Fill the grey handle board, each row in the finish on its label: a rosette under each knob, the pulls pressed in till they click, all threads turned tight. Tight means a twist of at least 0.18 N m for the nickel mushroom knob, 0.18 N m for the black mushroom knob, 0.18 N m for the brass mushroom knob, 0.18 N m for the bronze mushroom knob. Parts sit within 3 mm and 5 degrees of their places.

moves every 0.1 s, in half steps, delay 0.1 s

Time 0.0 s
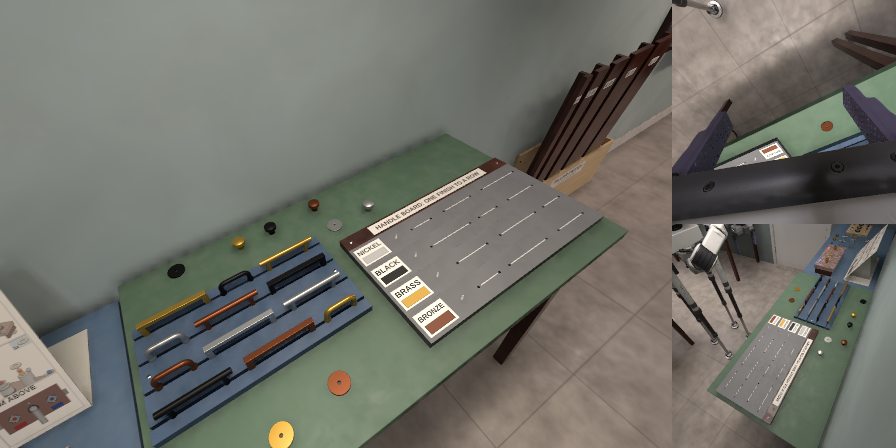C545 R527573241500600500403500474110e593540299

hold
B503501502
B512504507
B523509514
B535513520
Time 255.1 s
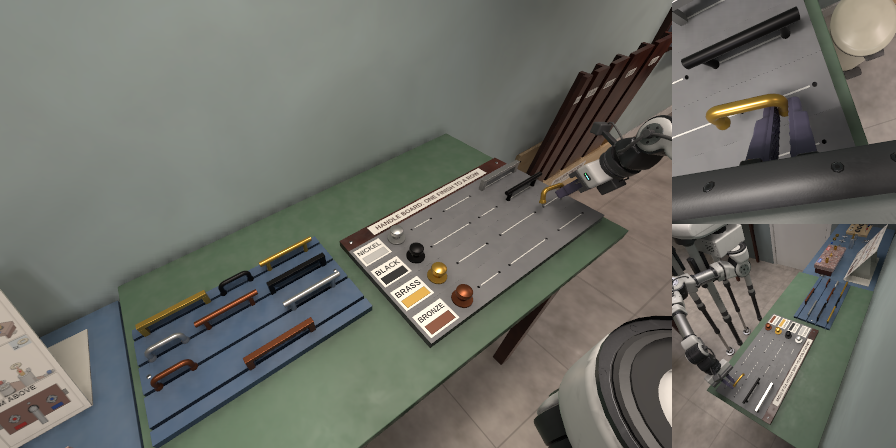C545 R628638401479588543592502540011e638569287

R519502524534490509500
R516506522534492509500
R514506521532492508500
R513508514524494506500
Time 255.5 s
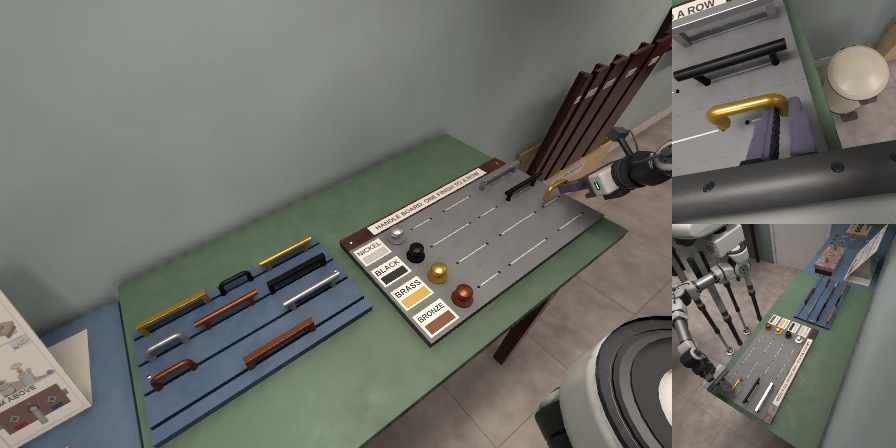C545 R632639406470573562588497547011e640583281

R509508509516496504500
R504510505
R502510501
R500508500
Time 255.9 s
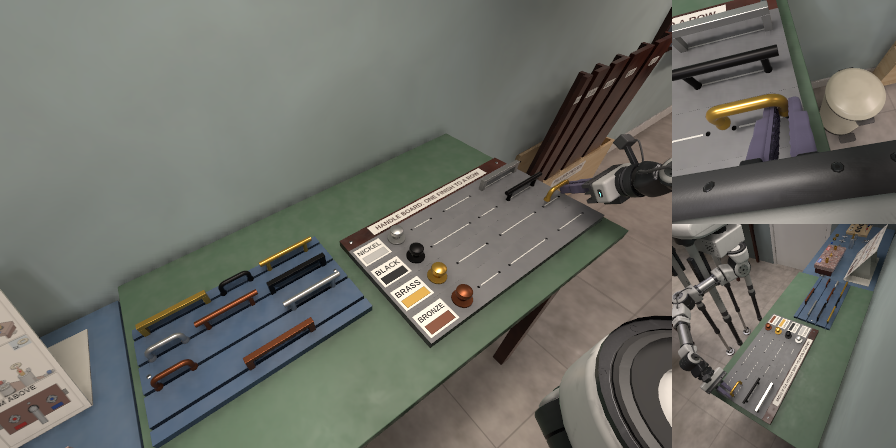C545 R634641408467566568587494549011e640593279

R500506500
hold
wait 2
R499502502
R499506502500498500500
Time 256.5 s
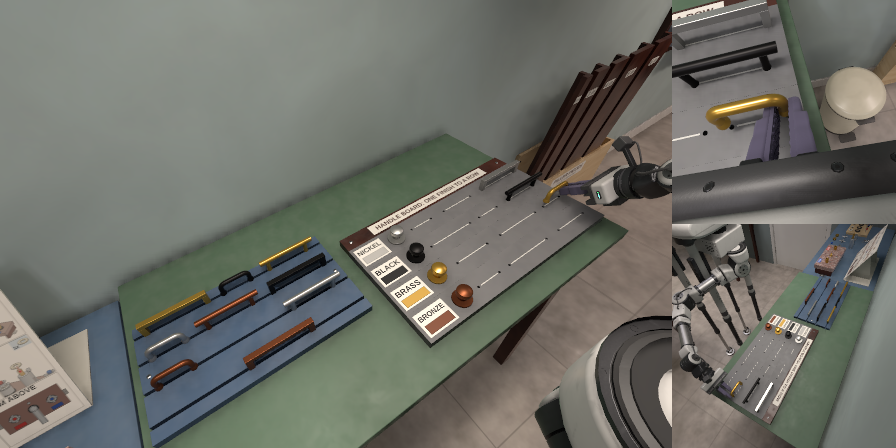C545 R634642408467566568587494548011e640594279

R499510502
R499510502
R500510500
R500510500
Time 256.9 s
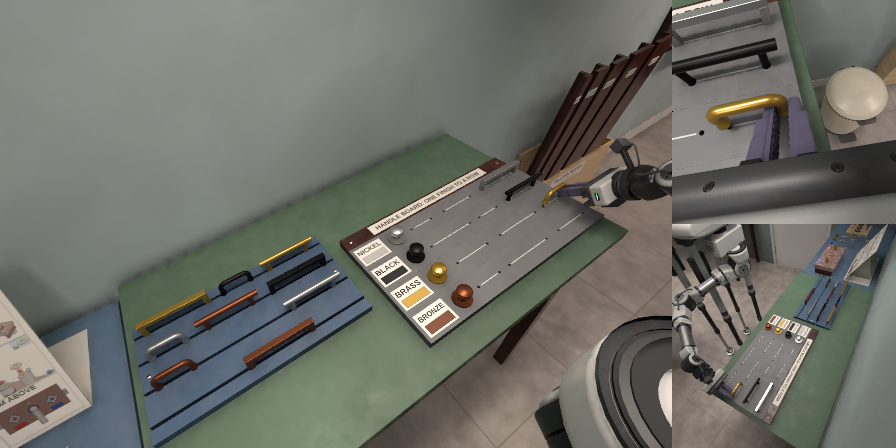C545 R634644408466566567587494549011e639595280

R500500500
hold
hold
hold
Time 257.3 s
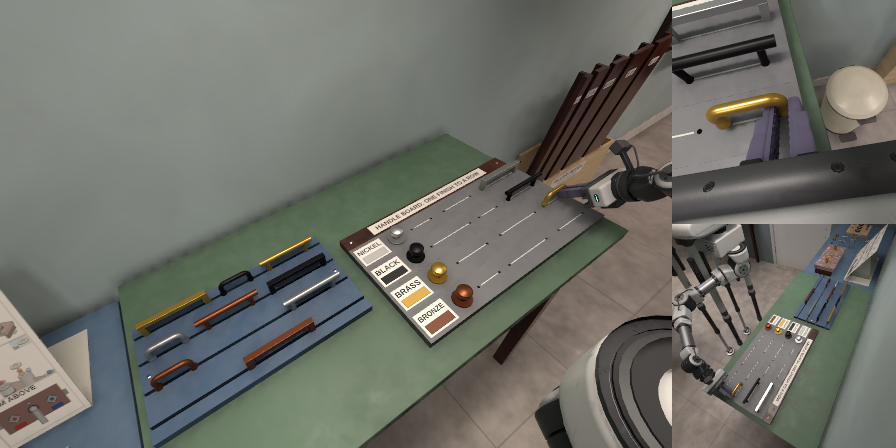C545 R634644408467566567587494549011e639595280

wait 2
R499496502
R500494500
R500494500
R501494498
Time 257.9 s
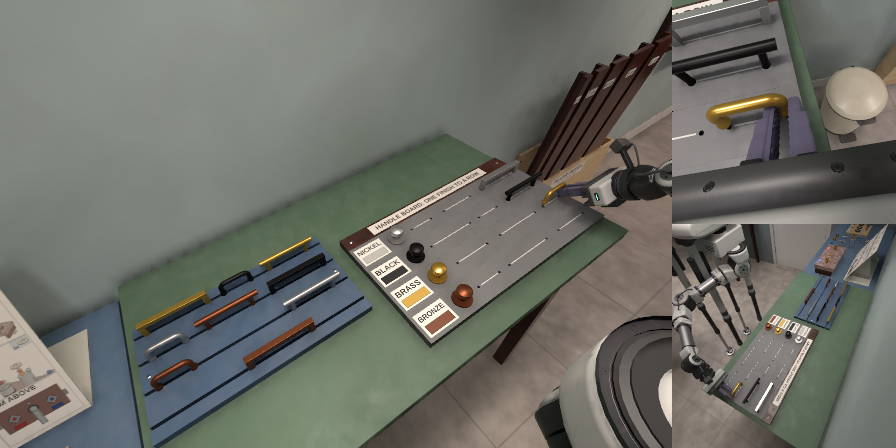C545 R634644408467566567587494549010e639595280

R500494500
R500496500
hold
hold
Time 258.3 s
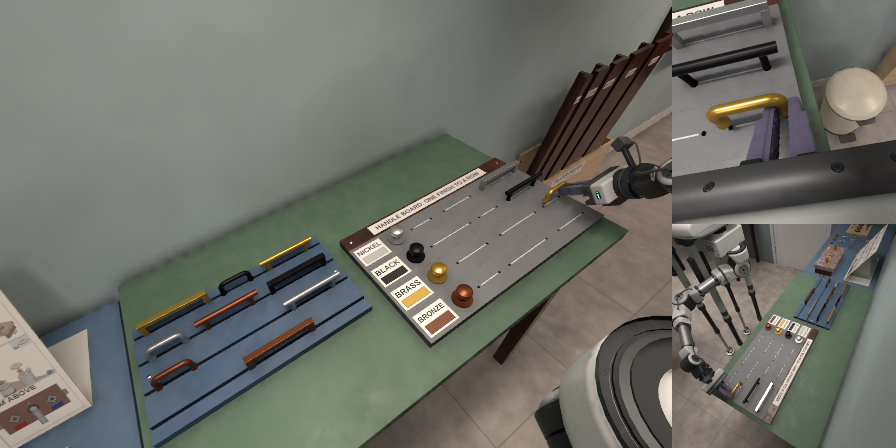C545 R634642408467566567587494549010e640594280

hold
R499502497
R499506497501498503500
R501508498
R500508500500500500500
R500508500
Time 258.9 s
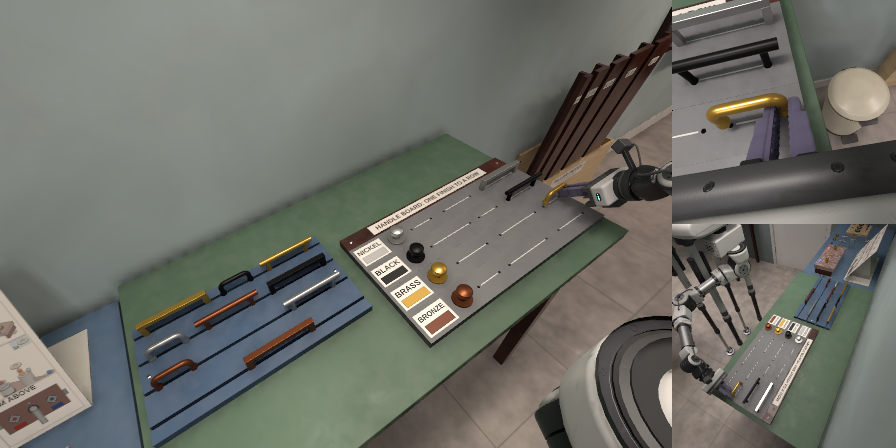C545 R634644408465565567586495550010e639596279

R500510500
R500512500
R499496502
hold
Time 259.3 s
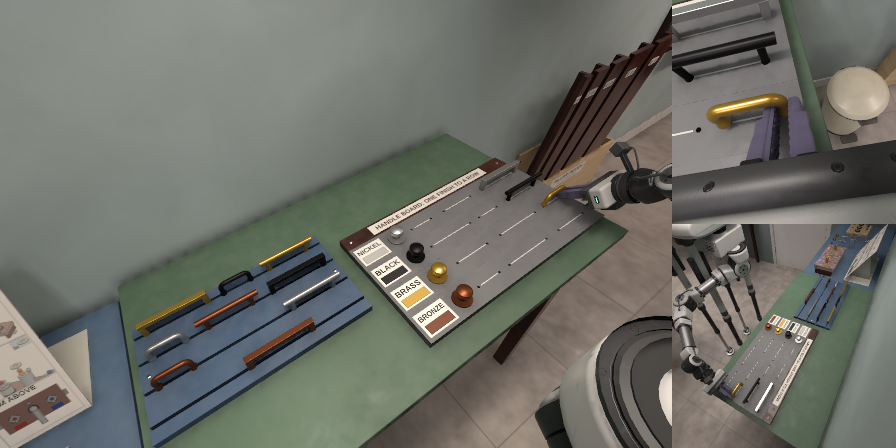C545 R634646408466566567587494550010e639596280

R500492500
hold
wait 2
R500498500
R500496500
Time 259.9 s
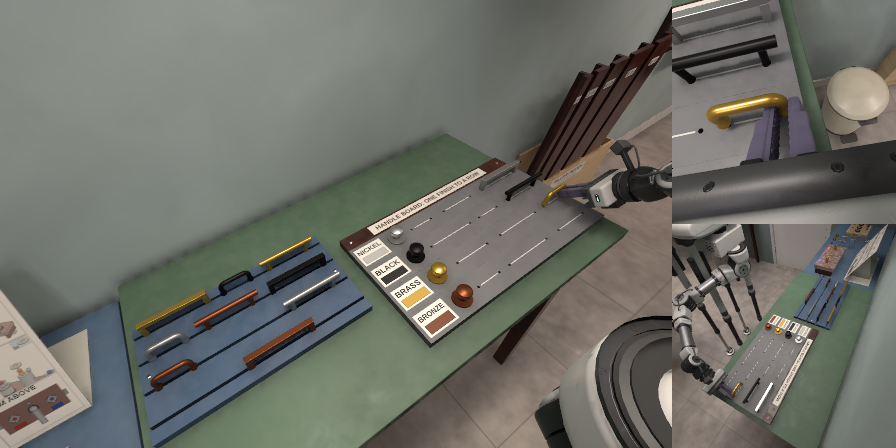C545 R634644408466566567587494550010e639596280

R500492500
R500490500
R500492500
R500496500
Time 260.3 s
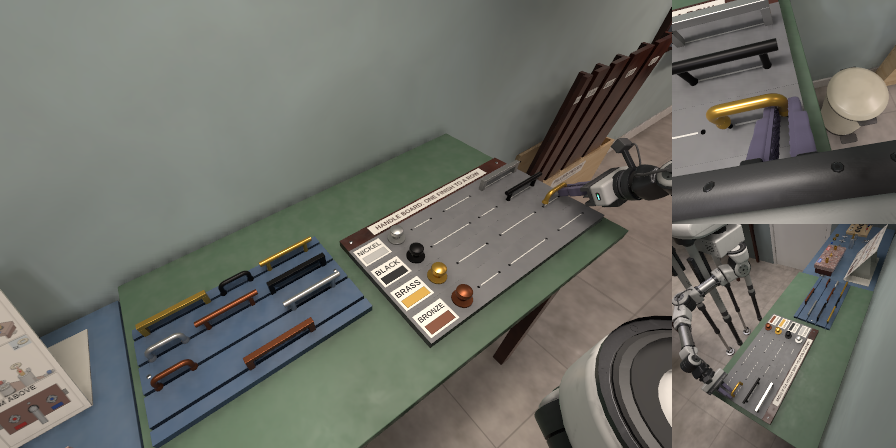C545 R634643408466566567587494550010e639595280

R500498500
hold
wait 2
R500502500
R500506500498500499500
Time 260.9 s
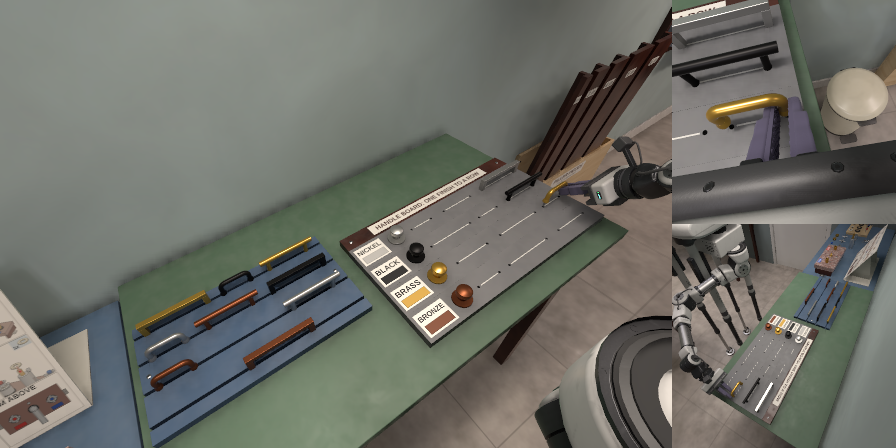C545 R634642408466566567587494550010e640594280

R500508500
R500508500
R500510500
R500510500
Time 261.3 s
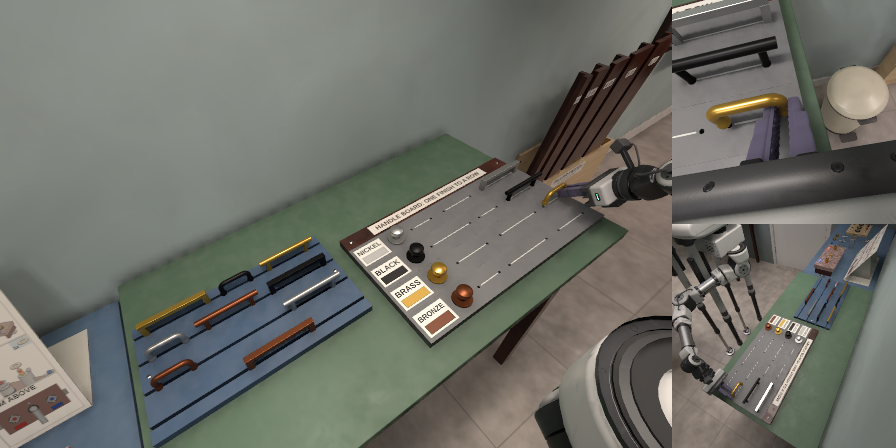C545 R634644408466566567587494550010e639595280

R500500500
hold
hold
hold
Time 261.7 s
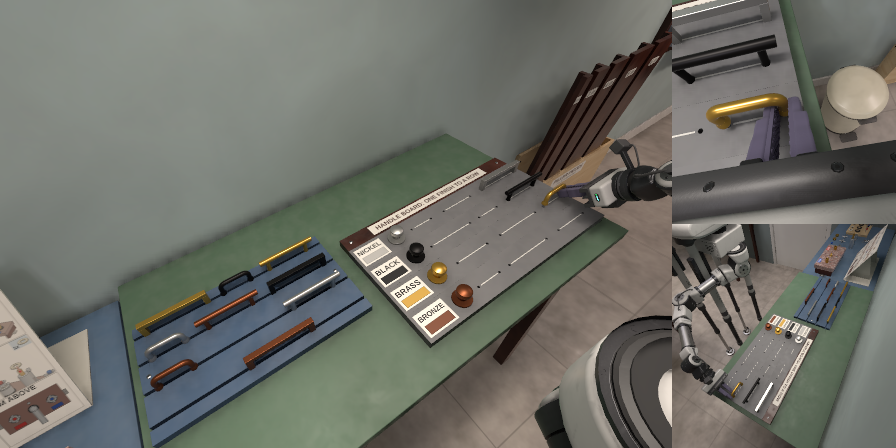C545 R634644408466566567587494550010e639595280

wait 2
R500498500
R500496500
R500494500
R500492500
R500494500
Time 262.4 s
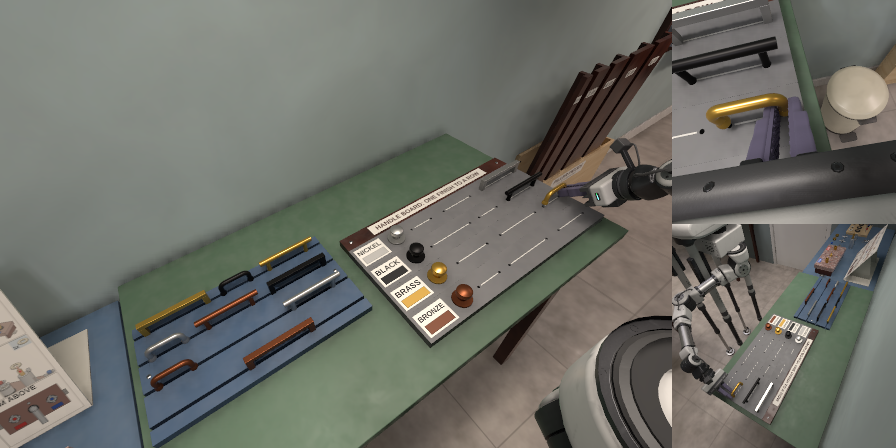C545 R634644408466566567587494550010e639595280

R500496500
hold
R500498500
hold
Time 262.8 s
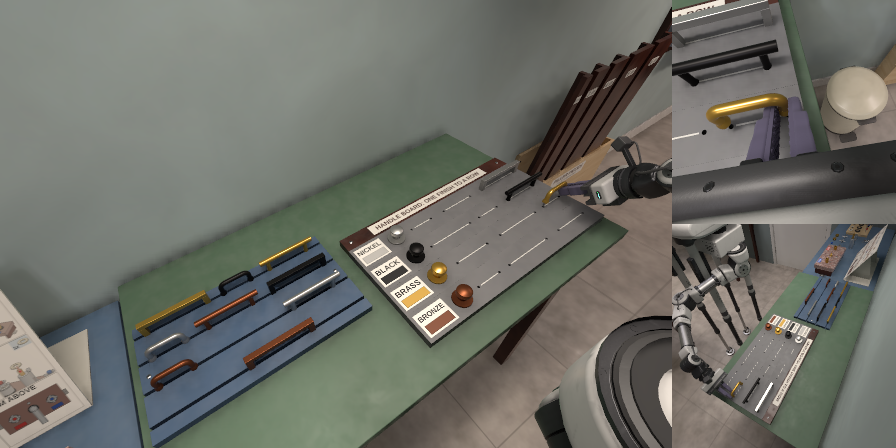C545 R634642408466566567587494550010e640594280

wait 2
R500502500
R500506500502498501500
R500508500
R500508500
R500508500
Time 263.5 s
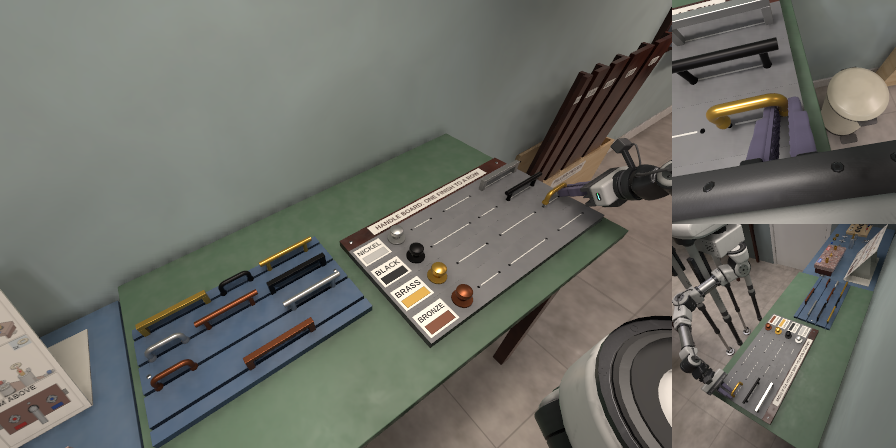C545 R634644408465566567586494551010e639595280

R500510500
R500500500
hold
hold
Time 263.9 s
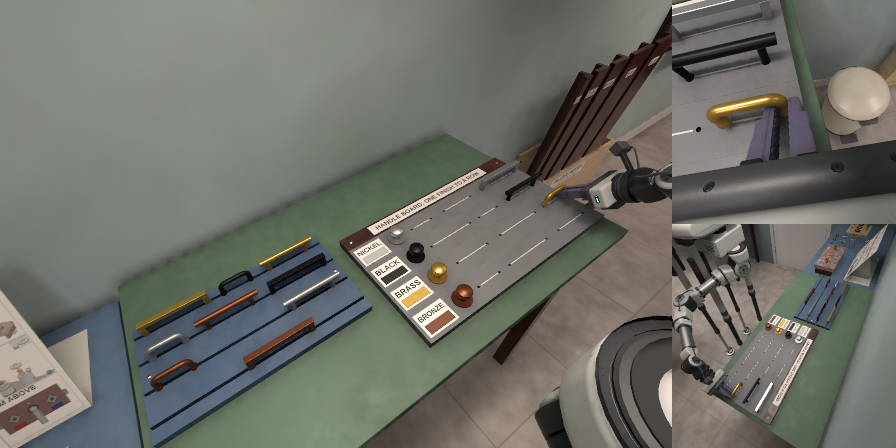C545 R634645408465566567586494550010e639596280

hold
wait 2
R500498500
R500496500
R500494500
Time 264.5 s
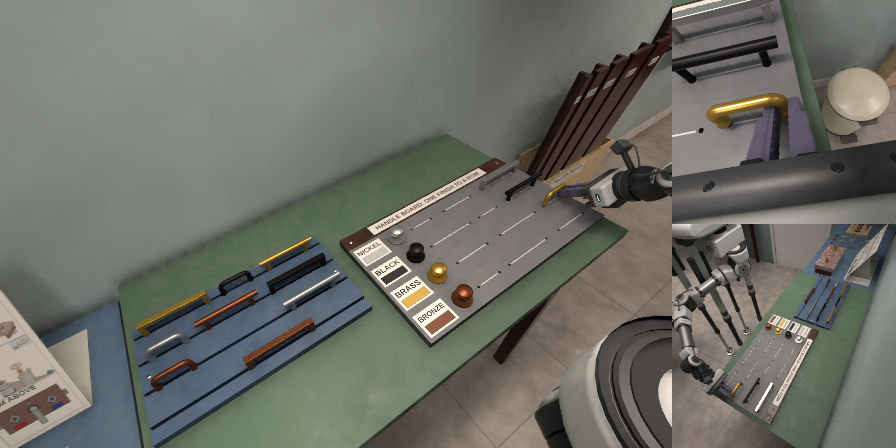C545 R634644408465566567586494551010e639596280

R500492500
R500492500
R500494500500502500500
hold
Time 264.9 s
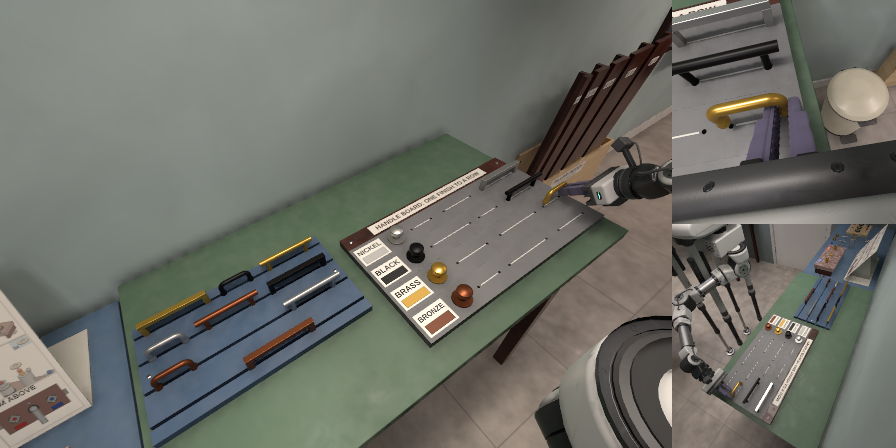C545 R634643408465566567586494550010e639595280

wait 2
R500502500
R500504500500498500500
R500508500
R500510500
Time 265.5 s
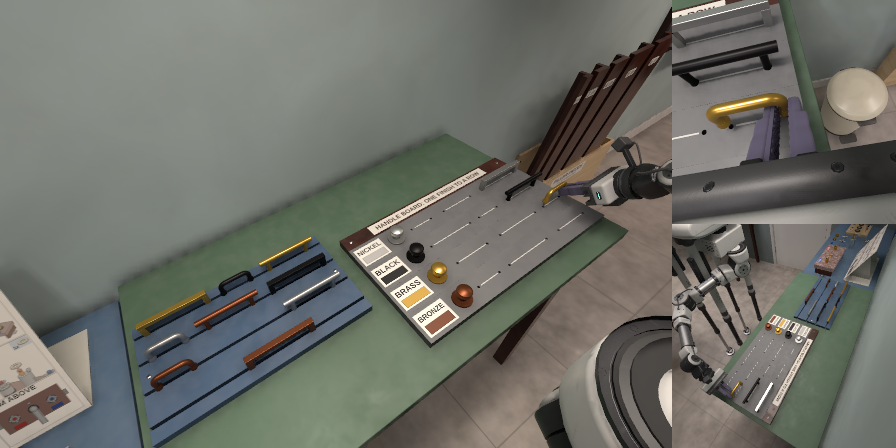C545 R634643408466566567586494550010e639595280

R500510500
R500508500
R500510500
R500508500
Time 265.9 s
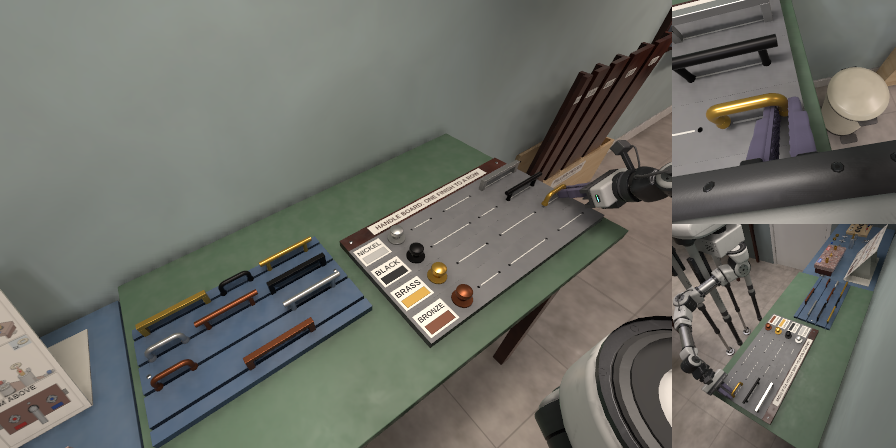C545 R634645408465566567586494550010e639596280

R500506500
hold
hold
hold
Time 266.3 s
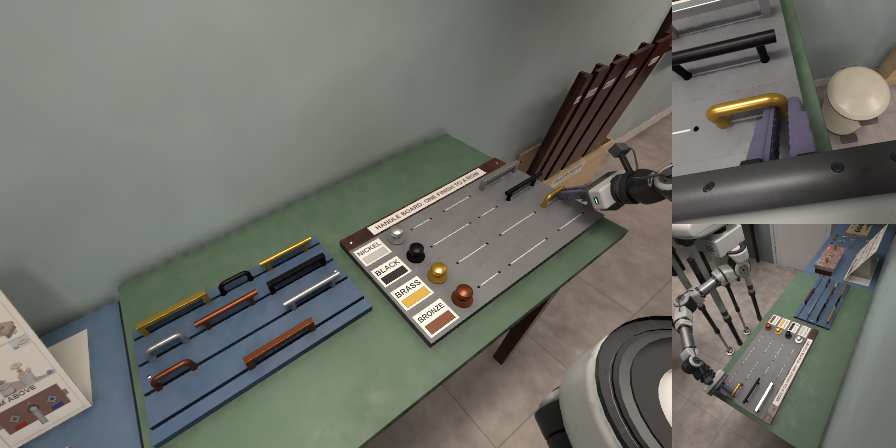C545 R634646408465566567586494550010e639597280

R500500500500500500514
hold
hold
hold
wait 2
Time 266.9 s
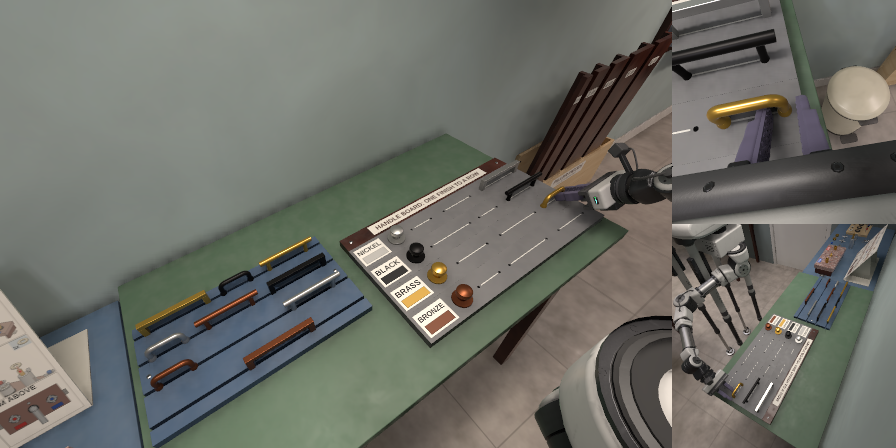C545 R634646408465566567586494550024e639597280

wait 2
Re498512499
Re493538496
Re488552496
R502500501e485556499
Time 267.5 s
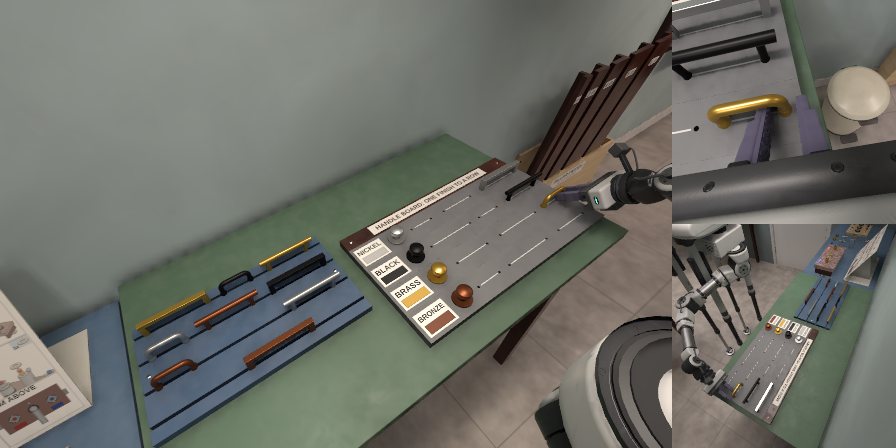C545 R634646408465566567586494551024e638600280

R503498499e483556502
Re482552504
R502498496
R504494493e496512495
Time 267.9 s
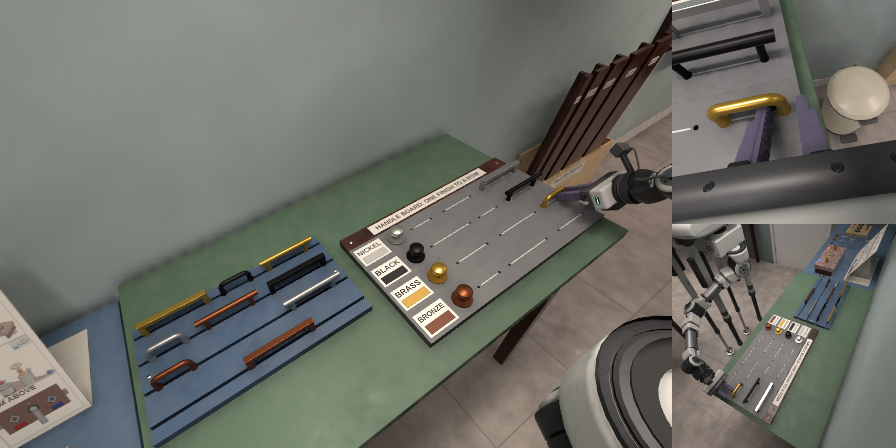C545 R634646408465566567586494551024e635612280

R508488489
R507486486
R508486484
R510486485
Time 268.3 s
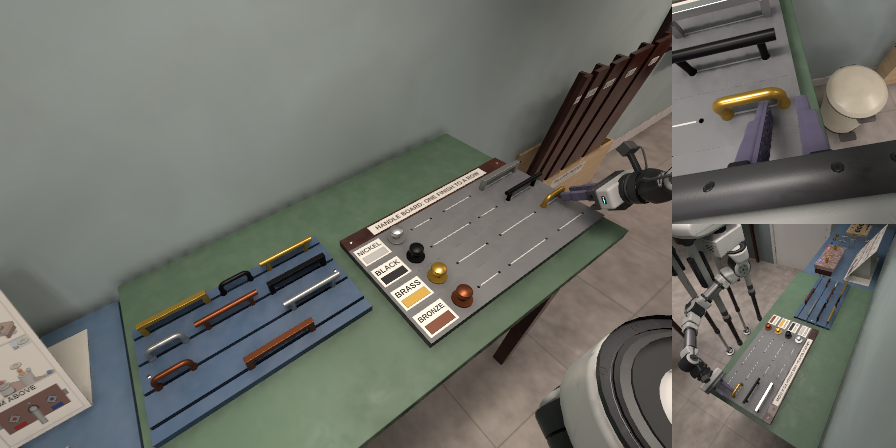C545 R635644405465566567586494551024e635613279

R509486487
R506488489e499506493
R504486493e496512498
R502480496e497508501
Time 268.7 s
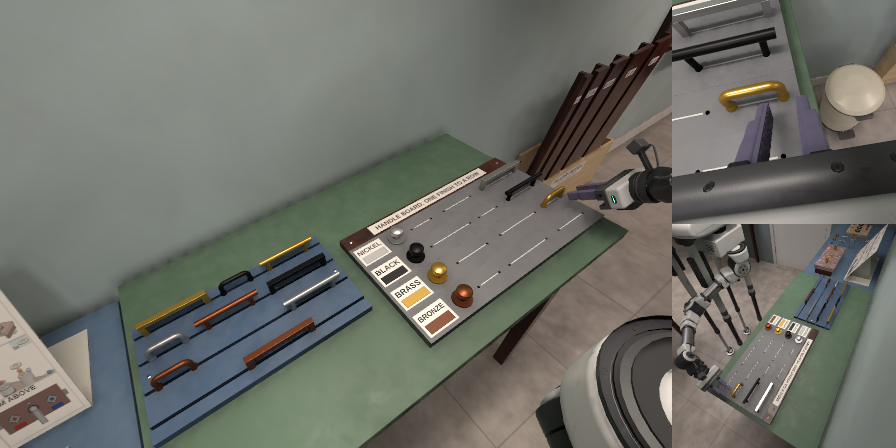C545 R637641403465566567586494551024e635613276

R501470498e502494501
R500464500
R497466501496500495500
R492474503490500493500e513454509
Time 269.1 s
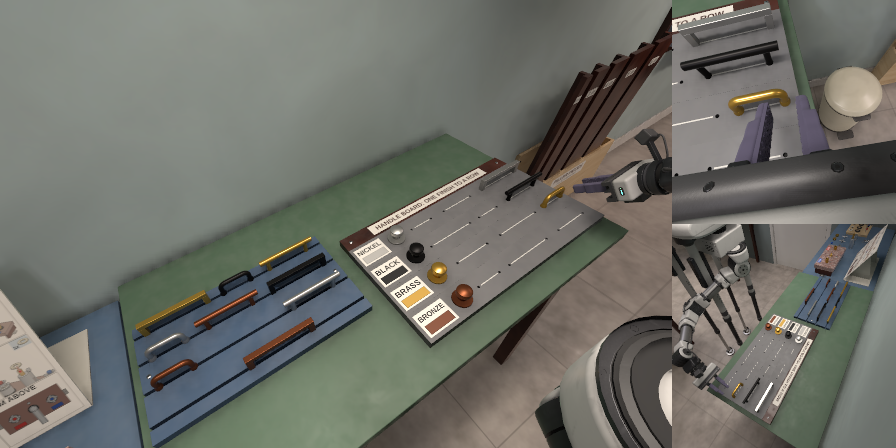C545 R637634402465566566586494550024e636612277

R489488503481500490500
R486500504473498486500
R485506503470498484500
R485506503471498482500
